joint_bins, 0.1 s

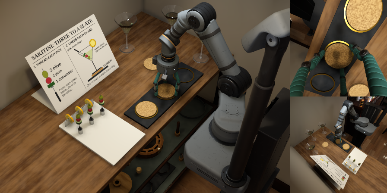R joints 62 -58 35 116 -7 34 6, 466 -155 26, -1 2 -100, 34 94 1, 94. Torso joints 816. Camera -268 945 1369, 42 -54 -73, -78 -62 1

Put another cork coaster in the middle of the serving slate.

128 128 128 128 128 127 128 231 128
